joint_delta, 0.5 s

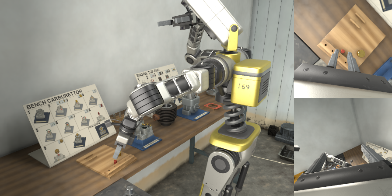R joints 83 11 -30 127 -112 71 44, 294 82 1421, 27 96 -7, 95 -27 -15, 110. L joints 86 86 -122 123 -138 57 87, 353 401 882, 34 19 -92, 50 -86 0, 28. Torso joints 479. Base. Camera -371 1106 1482, 58 -75 -33, -79 -61 -2

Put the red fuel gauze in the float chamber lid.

L477469494459492471519500 B500500500
